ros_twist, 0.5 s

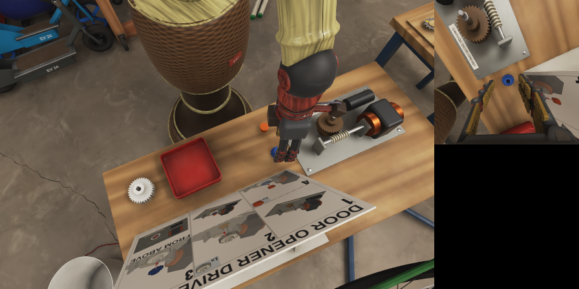R 524 -184 55, 3 2 -100, 69 -73 1, 59. Camera 601 -447 643, -31 24 -92, 73 68 -7

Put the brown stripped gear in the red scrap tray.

twist: {linear: {x: -0.002, y: 0.079, z: 0.070}, angular: {x: 0.50, y: -0.59, z: -0.25}}
gripper: {position: 0.078}
